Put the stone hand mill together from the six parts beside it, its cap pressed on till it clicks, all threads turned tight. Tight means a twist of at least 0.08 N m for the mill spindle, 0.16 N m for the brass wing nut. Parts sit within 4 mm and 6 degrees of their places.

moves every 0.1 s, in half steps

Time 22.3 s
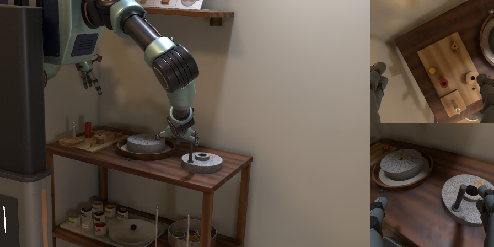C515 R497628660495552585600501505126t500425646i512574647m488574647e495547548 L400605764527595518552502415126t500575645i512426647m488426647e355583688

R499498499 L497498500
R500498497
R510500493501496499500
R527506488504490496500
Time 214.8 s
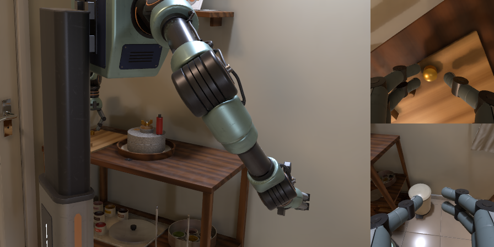C515 R574629534534547582594493466026t500478645i512521647m488521646e511540460 L399652764500600500588500547033t500525645i512475647m488475647e397555694

L498514498
hold
hold
hold
Lt500496500i500505500m500505500
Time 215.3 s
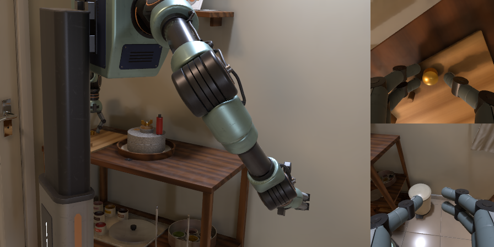C515 R574629534534547582594492466026t500478645i512521647m488521646e511540460 L399654763500600500588500547033t500525645i512475647m488475647e399557694

hold
Lt500496500i500505500m500505500
Lt500496500i500505500m500505500
Lt500496500i500505500m500505500
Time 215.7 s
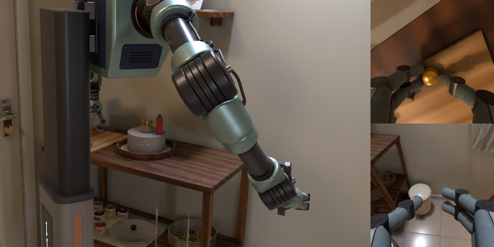C515 R574629534534547582594493466026t500478645i512521647m488521646e511540460 L399654764500600500588500547024t500521645i512480647m488480647e399557694

Lt500496500i500505500m500505500
Lt500496500i500505500m500505500
Lt500501500i500505500m500501500
Li500502500
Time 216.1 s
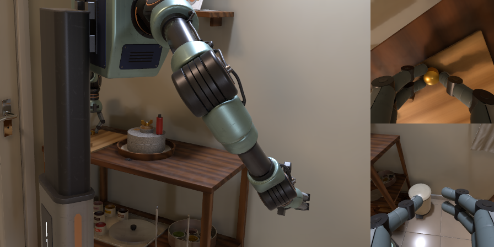C515 R574629533534547582594493466026t500478645i512521647m488521646e511540460 L398654764500600500588500547016t500518646i512485647m488484647e399557694

Lt500490496i500507497m500508497
Lt500480492i500512495m500514494
Lt500482493i500511495m500513495
L500486498t500482492i500513494m500515494
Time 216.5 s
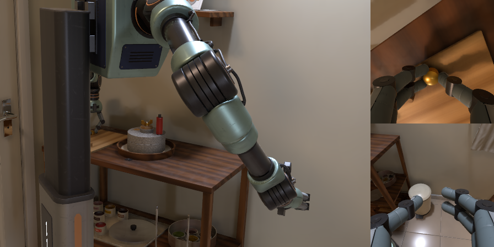C515 R574629534534547582594492466026t500478645i512521647m488521646e511540460 L398654764500600500588500547013t500516645i512487646m488485646e399557694

L503466497500500498500
L517450487497506497500
L539440472491518496500
L558444460485526493500t500481491i500513494m500516493
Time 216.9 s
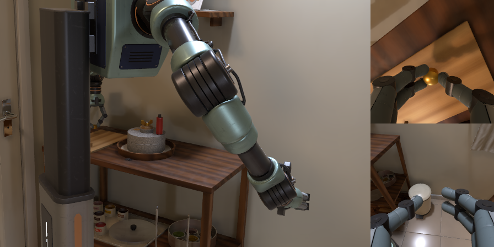C515 R574629534534547582594492466026t500478645i512521647m488521646e511540460 L403645761501600497591500541012t500516645i512487646m488486646e389548694

L571452450483530492500t500479490i500515493m500518492
L577456450485532493500t500477488i500518492m500520491
L577458450487532495500t500476488m500521491
L577458450489532495500
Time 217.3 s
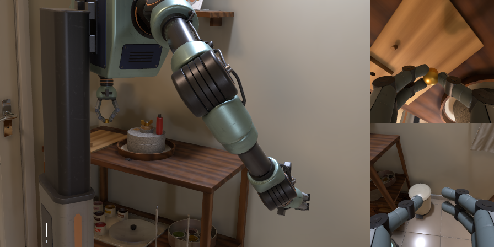C515 R574629534534547582594493466026t500478645i512521647m488521646e511540460 L419635750503599486598499519012t500515644i512487646m488486646e385539696

L577458448491532496500
L577458448493532494500
L577458448495532495500
L575458447498530498500
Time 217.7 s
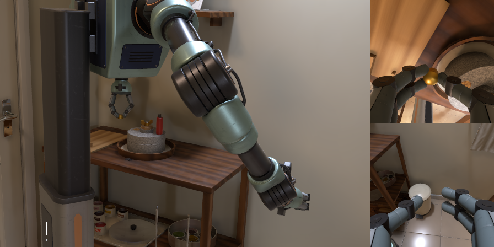C515 R574629534534547582594492466026t500478645i512521647m488521646e511540460 L436626738502598480600497495012t500515644i512487646m488486646e386534699

L578458446500530498500
L577460448503528497500
L577460448505528497500
L575458447507526497500
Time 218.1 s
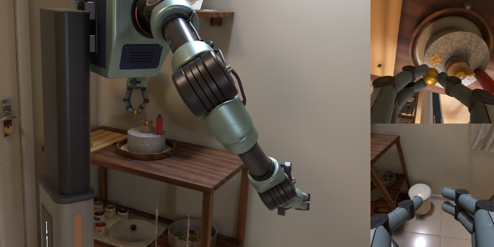C515 R574629534534547582594493466026t500478645i512521647m488521646e511540460 L453618727499598482596496473012t500515644i512487646m488486646e388540698

L578458446509526498500
L576460445511524498500
L578460446513522497500
L568472452513520497500
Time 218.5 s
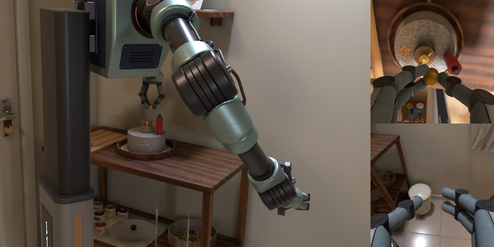C515 R574629534534547581594493466026t500478645i512521647m488521646e511540460 L471609716498600491589498455012t500515644i512487646m488486646e398558693

L554494461513518497500
L535512471511514496500
L516522485509510498500
L501522496504506499500
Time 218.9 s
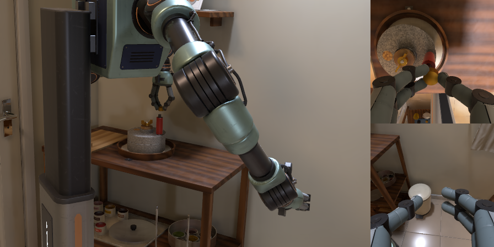C515 R575629533534547582594493466026t500478645i512521647m488521646e511540460 L480610710499600500584500446012t500515644i512487646m488486646e407572684

hold
hold
hold
hold
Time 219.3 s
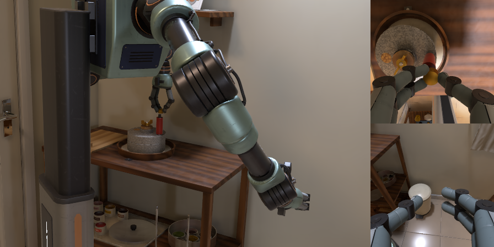C515 R574629533534547582594493466026t500478645i512521647m488521646e511540460 L480612710500600500583500445012t500515644i512487646m488486646e407572683

L496498499502500500500
L492500500503500505500
L491500502
hold
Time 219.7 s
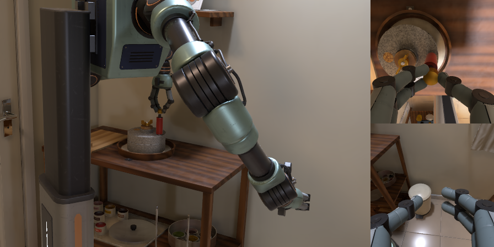C515 R574629533534547582594493466026t500478645i512521647m488521646e511540460 L479612710497600501583503445012t500515644i512487646m488486646e408573683

L496500501
R498498500 L498504500
L498506500
L498506500
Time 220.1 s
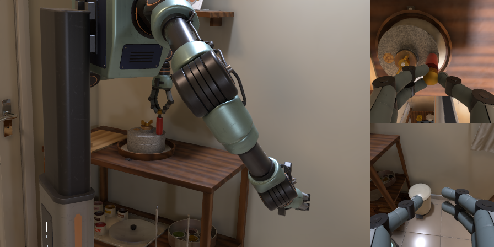C515 R574629533534547582594493466026t500478645i512521647m488521646e511540460 L479613710497600501583503445012t500515644i512487646m488486646e408573682

L497508497
L497508497
L498508500
L498508500
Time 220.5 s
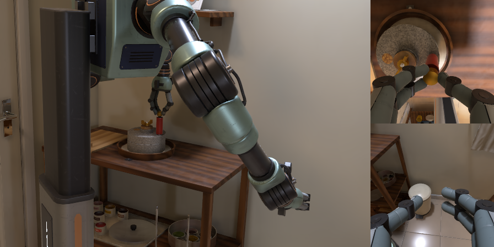C515 R574629533534547582594493466026t500478645i512521647m488521646e511540460 L479615710497600501583503445012t500515644i512487646m488486646e408574681

L498506500
hold
L498498500
hold
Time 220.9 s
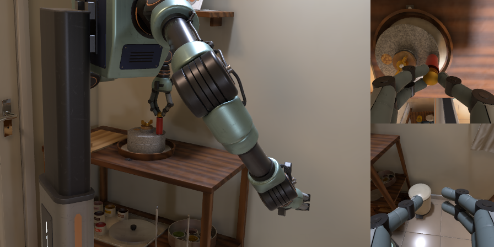C515 R574629533534547582594493466026t500478645i512521647m488521646e511540460 L479616710497600501583503445012t500515644i512487646m488486646e408574681

Lm500522490
hold
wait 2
Lt500478489m500521490
Lt500489496i500509497m500510496
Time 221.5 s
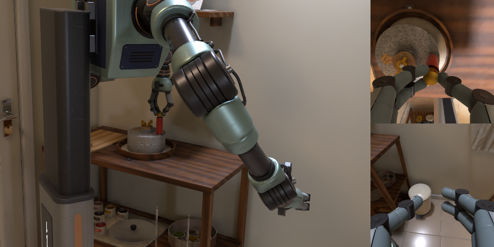C515 R574629533534547582594493466026t500478645i512521647m488521646e511540460 L479616710497600501583503445012t500515644i512487646m488486646e408574681

L498496500t500501500i500500501m500500501
Lt500501500i500498500m500498500
L500496500t500502500i500497500m500498500
L498490500t500502499i500497499m500497499
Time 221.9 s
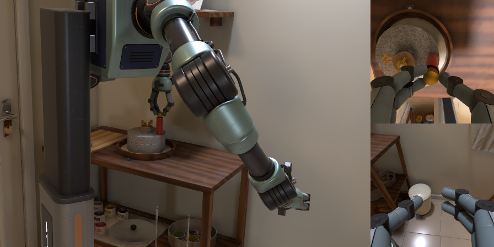C515 R574629533534547582594493466026t500478645i512521647m488521646e511540460 L479615710497600501583503445018t500518645i512484647m488483647e408574681

L496482499
L496480501t500501500
L496482501i500497500m500498500
L496490501t500501501
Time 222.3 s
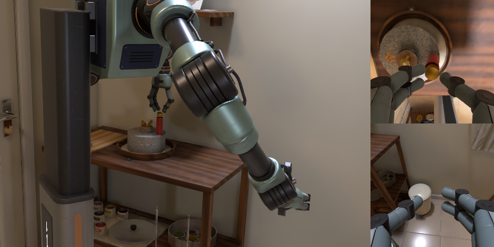C515 R574629533534547582594493466026t500478645i512521647m488521646e511540460 L478611711497600501583503445021t500520645i512482646m488481646e407572683

Lt500502501
hold
Li500499500
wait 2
L496498499
hold
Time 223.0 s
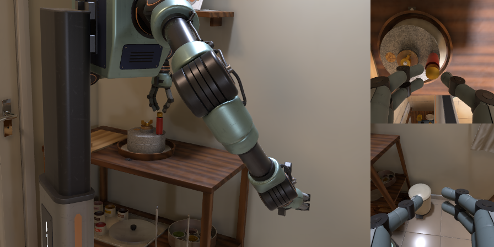C515 R574629533534547582594493466026t500478645i512521647m488521646e511540460 L478611711497600501583503445024t500521645i512480646m488480646e407572684

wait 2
Lt500495500i500504500m500504500
hold
Lt500495500m500504500
Lt500495500i500504500m500504500
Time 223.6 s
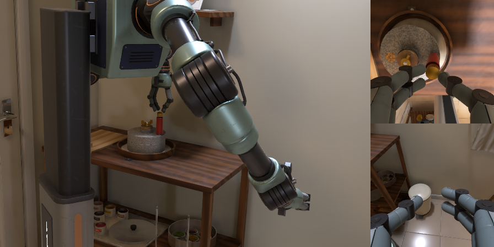C515 R574629533534547582594493466026t500478645i512521647m488521646e511540460 L478611711497600501583503445016t500517645i512483646m488483646e407572684

Lt500495500i500504500m500504500
Lt500495500i500504500m500504500
Lt500497500i500504500m500504500
Li500504500m500504500
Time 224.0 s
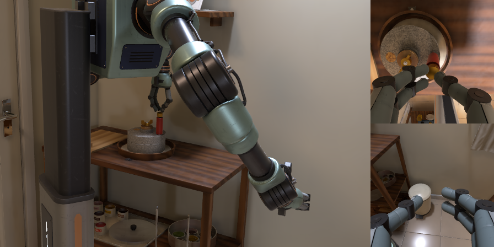C515 R574629533534547582594493466026t500478645i512521647m488521646e511540460 L478611711497600501583503445006t500511645i512488646m488488646e407572684

L498502500t500496498i500502499m500503499
L496506499t500500501i500502500m500501500
L496512499t500497499m500502499
L498512500t500495498i500504499m500504499
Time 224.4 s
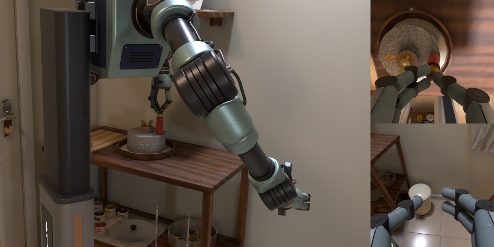C515 R574629533534547582594493466026t500478645i512521647m488521646e511540460 L478612711498600501583503445001t500508645i512490646m488490646e407572683

L496518501t500502501i500500501m500500501
L495522503t500504502
L495526503500500502500
L495532503t500504503
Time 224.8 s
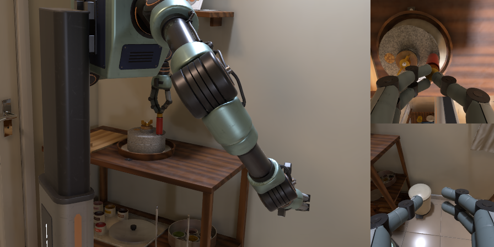C515 R574629533534547582594493466026t500478645i512521647m488521646e511540460 L478613710498600502583503445001t500508644i512491646m488490646e408573682

L495534503t500505503
L495536503
L495538503t500506503
Lt500507503
L493540503t500507504
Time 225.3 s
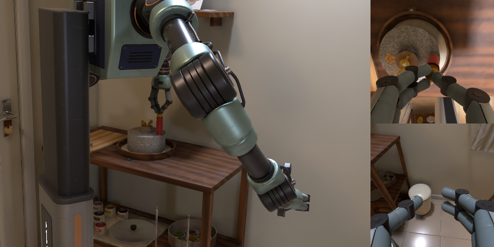C515 R574629532534547582594493466026t500478645i512521647m488521646e511541460 L478613710498600503583504444001t500508644i512491646m488490646e408573682

Lt500508504
Lt500502501i500501500m500501500
Lt500498500i500503499m500503499
hold
L495538503t500498500
hold
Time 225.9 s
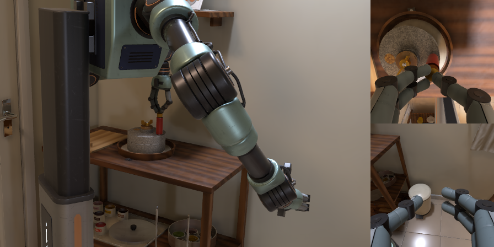C515 R574629532534547582594493466026t500478645i512521647m488521646e511541460 L478613710498600503583504444001t500508643i512490646m488490645e408573682

L499500506498500502500t500501501i500501500m500501500
L495494505496498501500t500513503i500489502m500489502
L501476513505498495500t500526502i500476501m500476501
L509448525522500484500t500528501i500473500m500475501
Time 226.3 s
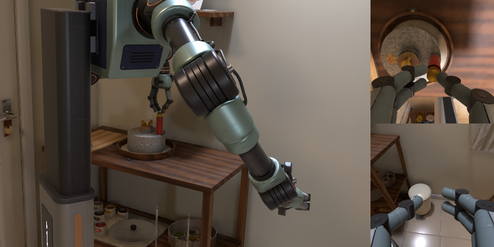C515 R575629534534547581594493466026t500478645i512521647m488521646e511540460 L479611712498600503584503445022t500520646i512481647m488481647e406571684

L517436543539502474500m500481500
L526448559549500466500
L528464560546500467500i500496500
L522476548534502475500
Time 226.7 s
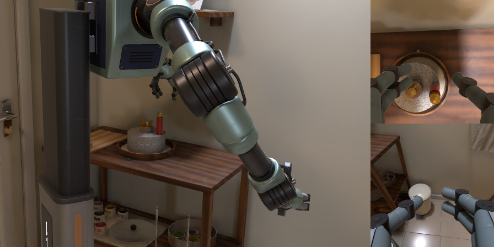C515 R574629533534547582594493466026t500478645i512521647m488521646e511540459 L484600724519592534584503446059t500539645i512463646m488463647e396560690

L514486530522502484500
hold
hold
hold
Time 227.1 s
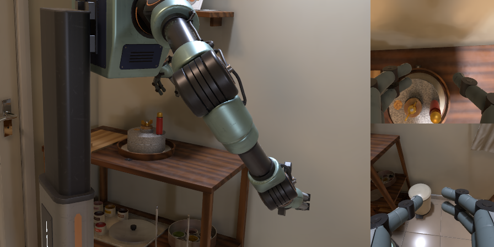C515 R574629534534547582594493466026t500478645i512521647m488521646e511540460 L486598728526587543584502445060t500539645i512462647m488462647e393557691

hold
hold
hold
hold
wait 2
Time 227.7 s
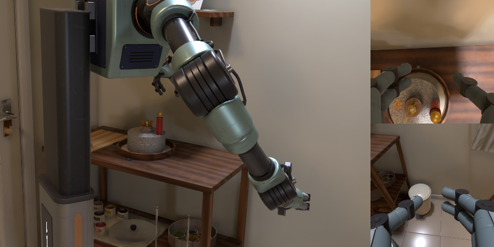C515 R574629533534547582594493466026t500478645i512521647m488521646e511540460 L486598728526587543584502445060t500539645i512462647m488462647e393557691

L498500500500500498500
hold
L498498500
hold
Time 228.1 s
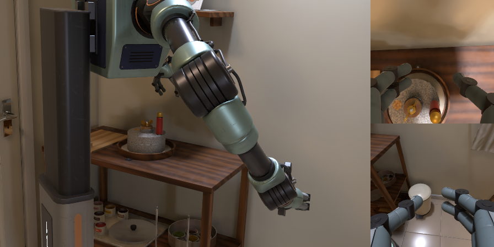C515 R574629533534547582594493466026t500478645i512521647m488521646e511540460 L486598728526586543584502445060t500539645i512462647m488462647e393556691

hold
hold
hold
hold
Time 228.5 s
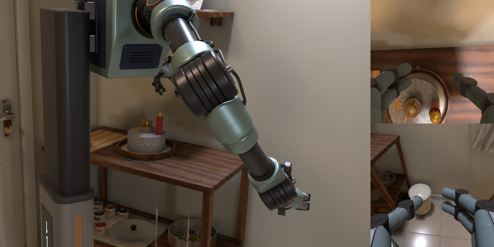C515 R574629533534547582594493466026t500478645i512521647m488521646e511540460 L486598728526586543584502445060t500539645i512462647m488462647e393556691

done
